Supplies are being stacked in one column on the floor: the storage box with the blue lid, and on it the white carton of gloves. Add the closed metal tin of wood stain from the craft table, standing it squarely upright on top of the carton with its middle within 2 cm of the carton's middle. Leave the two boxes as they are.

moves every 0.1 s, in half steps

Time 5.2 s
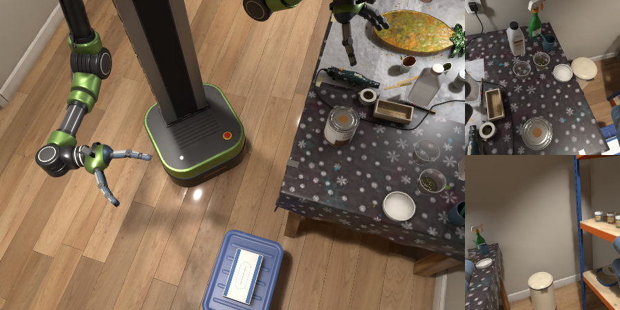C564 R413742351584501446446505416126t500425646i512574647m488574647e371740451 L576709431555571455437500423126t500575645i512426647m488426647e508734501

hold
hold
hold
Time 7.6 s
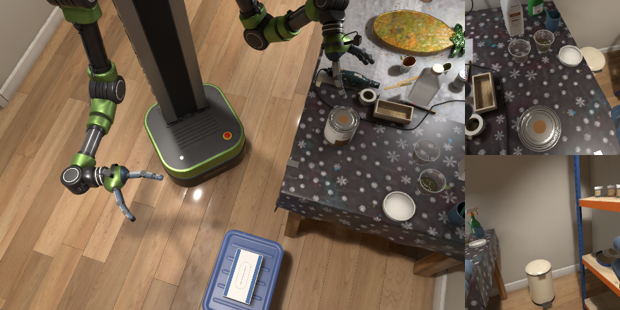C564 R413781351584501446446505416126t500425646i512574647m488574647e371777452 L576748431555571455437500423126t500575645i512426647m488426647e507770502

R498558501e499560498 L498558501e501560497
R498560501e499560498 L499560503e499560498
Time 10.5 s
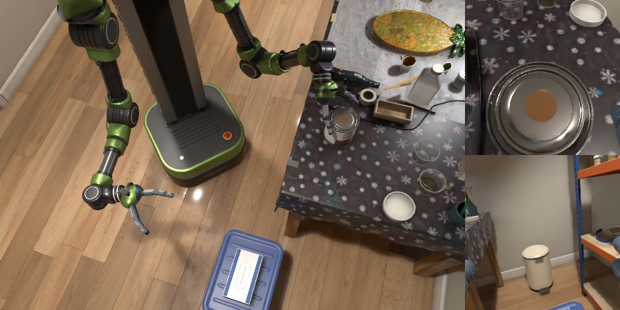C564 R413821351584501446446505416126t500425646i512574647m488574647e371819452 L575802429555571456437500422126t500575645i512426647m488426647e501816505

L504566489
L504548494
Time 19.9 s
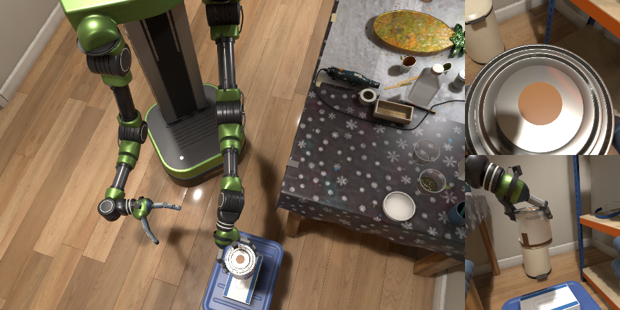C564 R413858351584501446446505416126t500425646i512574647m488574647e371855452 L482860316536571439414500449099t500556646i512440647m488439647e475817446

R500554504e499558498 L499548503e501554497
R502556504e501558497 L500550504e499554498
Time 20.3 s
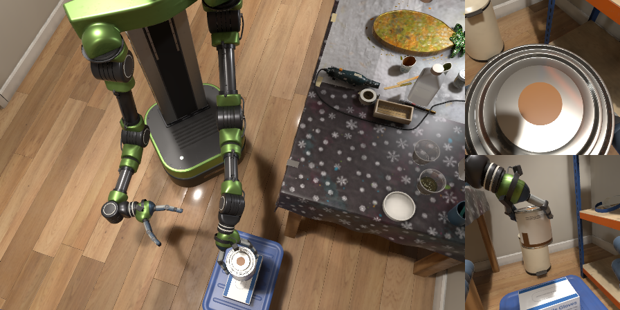C564 R413867351584501446446505416126t500425646i512574647m488574647e371864452 L482869316536571439414500449099t500556646i512440647m488439647e475825446

R501554502e500558496 L500550504e499556498
R501556502e501558497 L500550504e499556498
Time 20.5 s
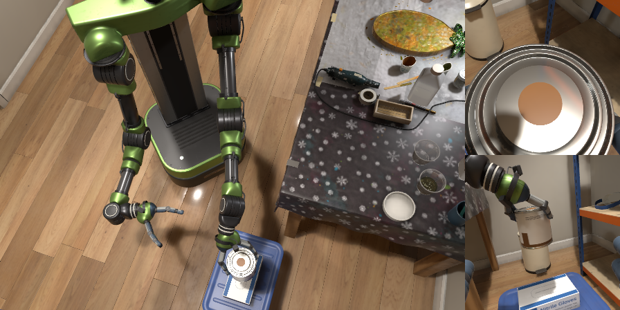C564 R413871351584501446446505416126t500425646i512574647m488574647e371868452 L482873316536571439414500449099t500556646i512440647m488439647e475830446

R499554503e499558498 L500550504e499554498
R499554503e499558498 L499548503e501554497
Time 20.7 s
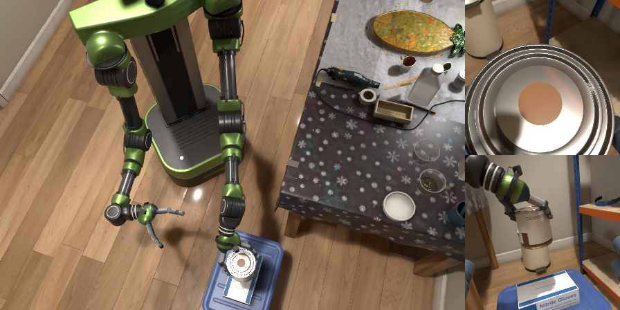C564 R413876351584501446446505416126t500425646i512574647m488574647e371872452 L482878316536571439414500449099t500556646i512440647m488439647e475834446

R499554503e499558498 L499548503e501554497
R501556502e499558498 L499550503e501554497
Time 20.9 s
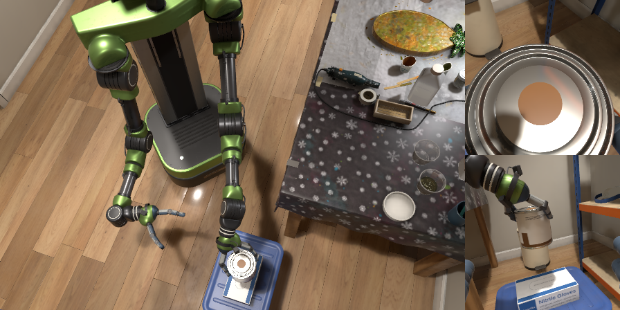C564 R413880351584501446446505416126t500425646i512574647m488574647e371877452 L482882316536571439414500449099t500556646i512440647m488439647e475839446

R501556502e501558497 L500550504e499556498
R501556502e501558497 L500550504e499556498
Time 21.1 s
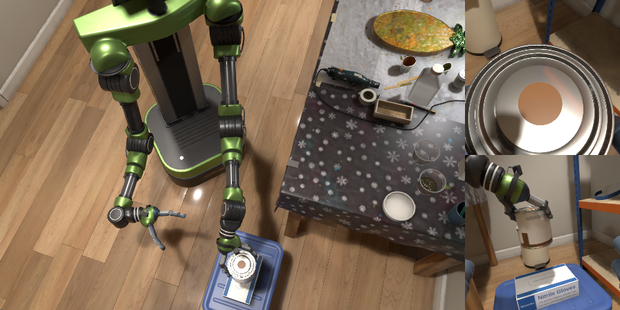C564 R413885351584501446446505416126t500425646i512574647m488574647e371881452 L481886316536571439414500449099t500556646i512440647m488439647e475843446

R501554502e499558498 L500548504e499556498
R501554502e499558498 L499550503e499554498
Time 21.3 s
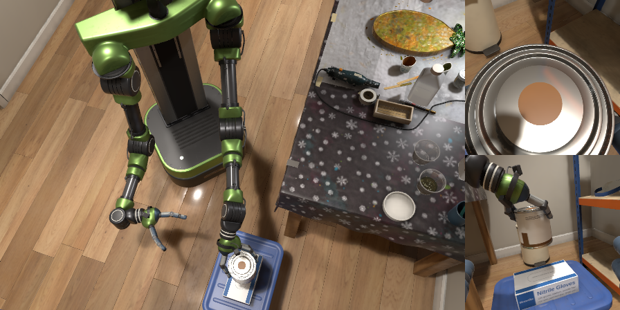C564 R413889351584501446446505416126t500425646i512574647m488574647e371886452 L482891316536571439414500449099t500556646i512440647m488439647e475848446

R501554502e499558498 L499550503e499554498
R501554502e499558498 L499550503e501554497
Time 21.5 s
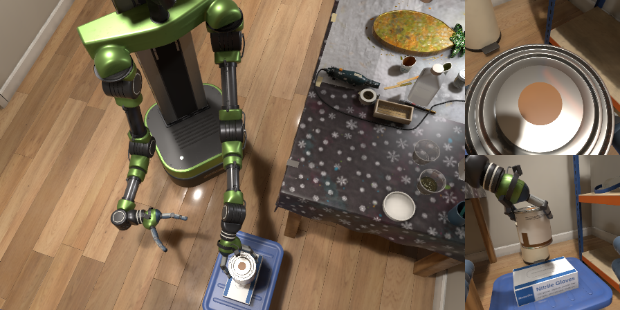C564 R413893351584501446446505416126t500425646i512574647m488574647e371890452 L481895316536571439414500449099t500556646i512440647m488439647e475852446

R499554503e499558498 L499548503e499556498
R499554503e499558498 L500550504e499556498
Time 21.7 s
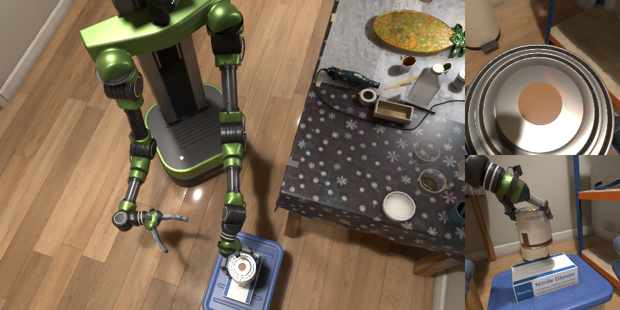C564 R413898351584501446446505416126t500425646i512574647m488574647e371895452 L481900316536571439414500449099t500556646i512440647m488439647e475856446

R499552503e499558498 L500548504e499556498
R501548502e499558498 L500544504e499556498
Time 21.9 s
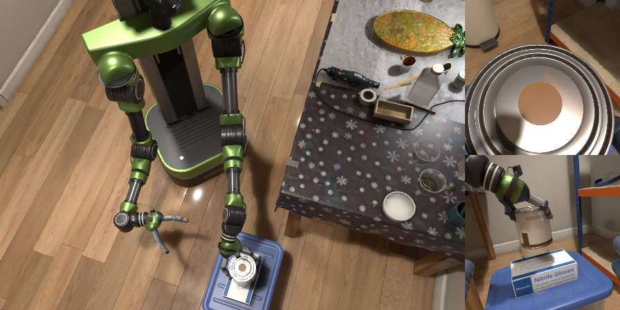C564 R413902351584501446446505416126t500425646i512574647m488574647e371899452 L481904317536571439414500449099t500556646i512440647m488439647e475861446

R501540502e499554498 L499534503e499552498
R501530502e499544498 L499524503e501540497
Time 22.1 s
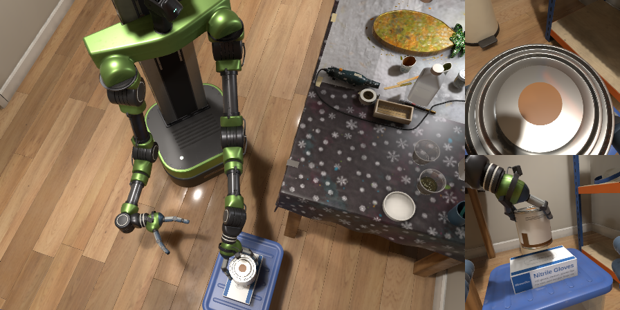C564 R413906351584501446446505416126t500425646i512574647m488574647e371903452 L481908317536571439414500449099t500556646i512440647m488439647e475865446

R501520502e499528498 L499512503e500524496
hold
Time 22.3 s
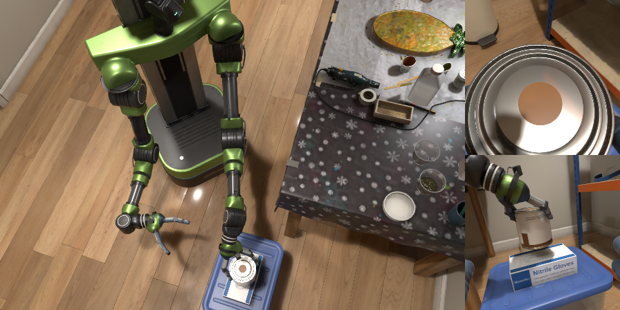C564 R413908351584501446446505416126t500425646i512574647m488574647e371906452 L481910317536571439414500449099t500556646i512440647m488439647e475868446

hold
hold
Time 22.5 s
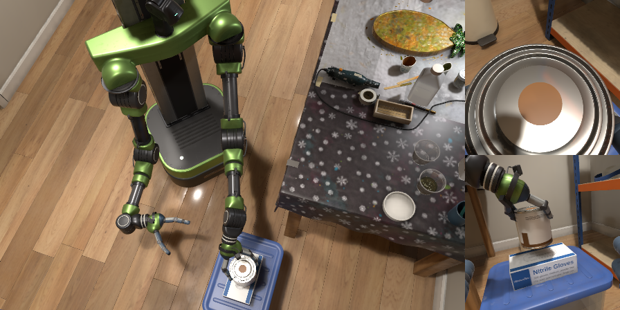C564 R413908351584501446446505416126t500425646i512574647m488574647e371907452 L481910316536571439414500449099t500556646i512440647m488439647e475869446

hold
hold
L502506499
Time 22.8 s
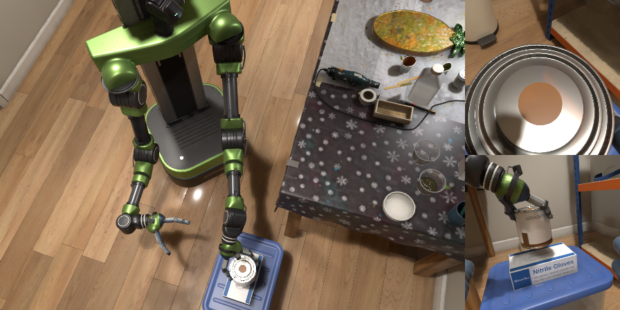C564 R413908351584501446446505416126t500425646i512574647m488574647e371907452 L481910316536571439414500449099t500556646i512440647m488439647e475869446

L505520496
L505540496
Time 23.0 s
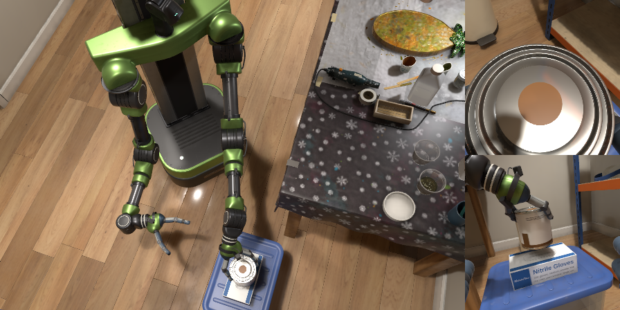C564 R413908351584501446446505416126t500425646i512574647m488574647e371907452 L482911316536571439414500449099t500556646i512440647m488439647e475868446

L503554496
L500554500
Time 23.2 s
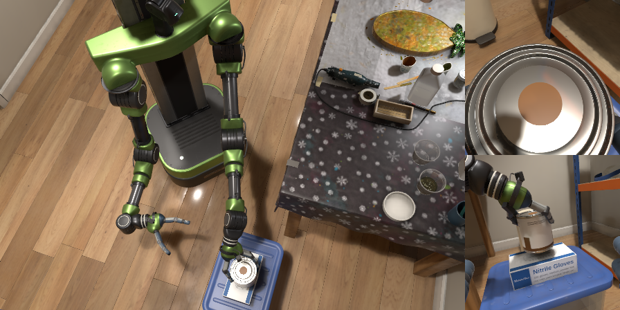C564 R413908351584501446446505416126t500425646i512574647m488574647e371907452 L482916315536571439414500449099t500556646i512440647m488439647e475866444

L501544502
L502530504
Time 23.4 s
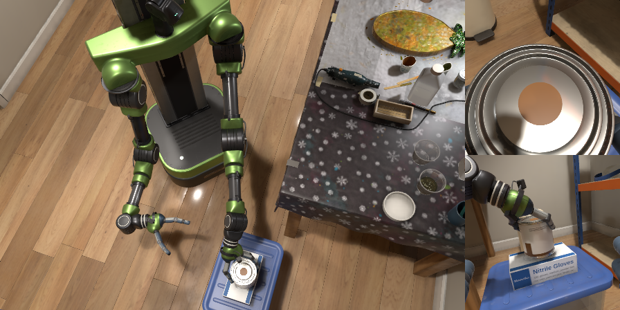C564 R413909351584501446446505416126t500425646i512574647m488574647e371907452 L482920315536571439414500449099t500556646i512440647m488439647e475864443

L500520504
hold
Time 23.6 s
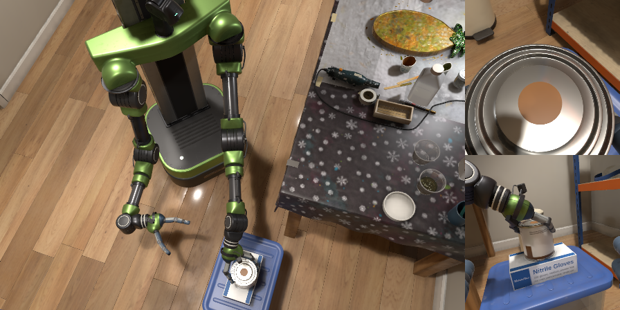C564 R413908351584501446446505416126t500425646i512574647m488574647e371907452 L482922315536570439414500449099t500555646i512439647m488439647e475863443

hold
L498506505502500499500
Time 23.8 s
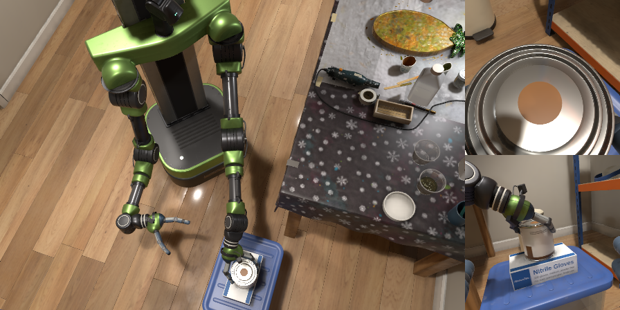C564 R413908351584501446446505416126t500425646i512574647m488574647e371907452 L482922315536570439414500449099t500555646i512439647m488439647e475863442

hold
hold
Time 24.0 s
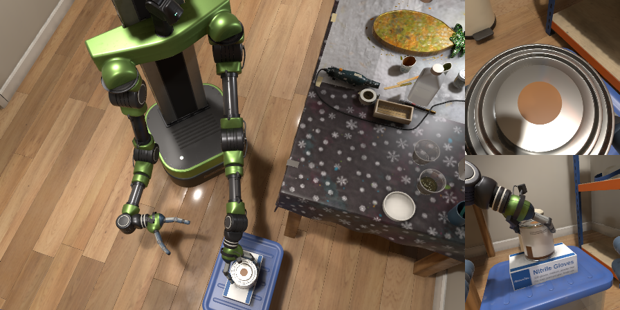C564 R413908351584501446446505416126t500425646i512574647m488574647e371907452 L482922315536570439414500449099t500555646i512439647m488438647e475863442

hold
L500508504t500473499i500523501m500525501
Lt500491500i500508501m500508501
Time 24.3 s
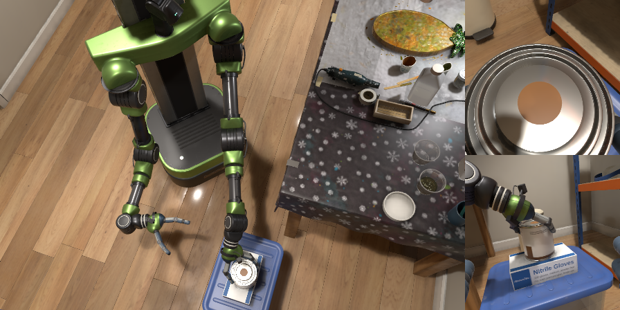C564 R413908351584501446446505416126t500425646i512574647m488574647e371907452 L482922315536570439414500449099t500555646i512439647m488438647e475862442

Lt500501500i500499500m500499500
L501508506t500502500i500498500m500498500
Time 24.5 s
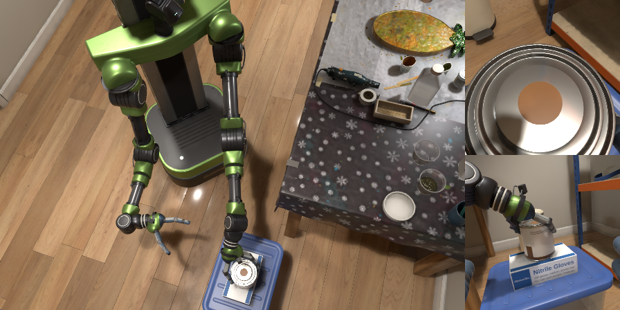C564 R413908351584501446446505416126t500425646i512574647m488574647e371907452 L482922315536570439414500449102t500557645i512438646m488437646e475862442

Lt500503501i500497501m500497501
Lt500503501i500496501m500496501
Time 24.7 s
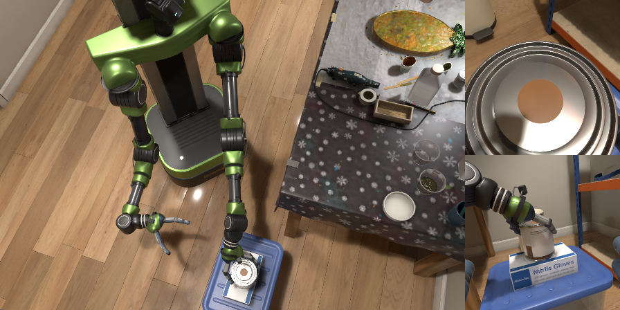C564 R413909351584501446446505416126t500425646i512574647m488574647e371907452 L482923315536571439414500449106t500559645i512436646m488436646e475862442

Lt500516500i500490500m500491500
Lm500492500
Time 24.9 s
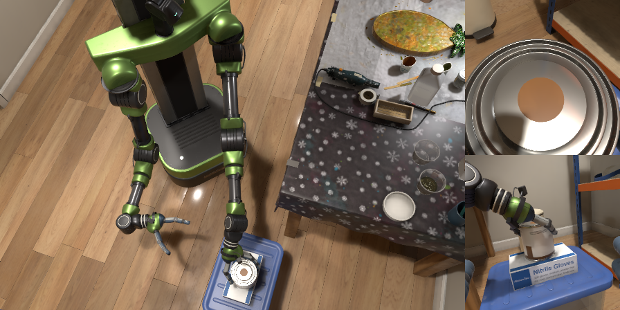C564 R413908351584501446446505416126t500425646i512574647m488574647e371907452 L482923315536571439414501449114t500563646i512432647m488432647e475862442

hold
hold
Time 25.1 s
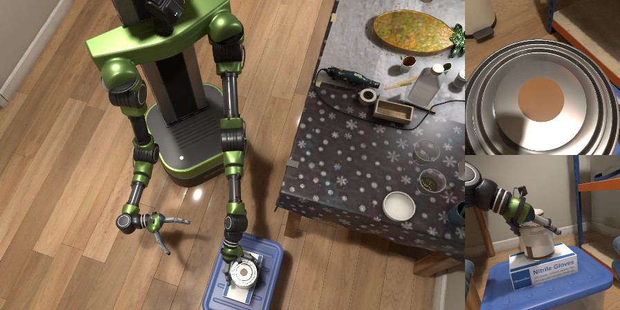C564 R413908351584501446446505416126t500425646i512574647m488574647e371907452 L482923315536571439414501449126t500575645i512426646m488426647e475862442

L499494503
L496476506
